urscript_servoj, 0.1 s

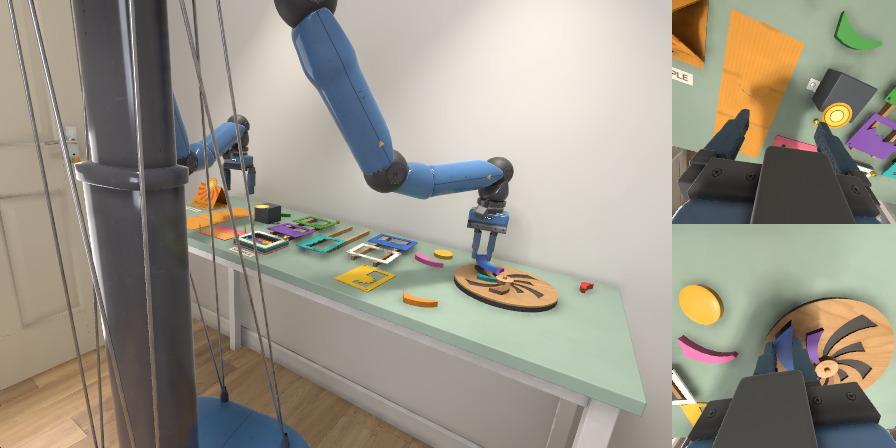R joints 46 26 70 0 -96 -43, 434 -589 53, 0 0 -100, -7 -100 0, 25. L joints 5 13 101 0 -114 -5, 504 251 113, 0 0 -100, 0 -100 0, 94. Torso joints 721. Base. Camera -563 -552 379, 89 35 -28, 38 -92 6
servoj([0.8099, 0.4609, 1.2240, -0.0027, -1.6841, -0.7442]) # right
rq_move(187) # right
servoj([0.0840, 0.2339, 1.7573, -0.0001, -1.9913, -0.0840]) # left
rq_move(0) # left
set_torso([0.721])
set_base([0.000, 0.000, 0.0000])

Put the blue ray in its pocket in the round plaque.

servoj([0.8098, 0.4627, 1.2039, -0.0028, -1.6662, -0.7449]) # right
rq_move(197) # right
set_base([0.000, 0.000, -0.0002])
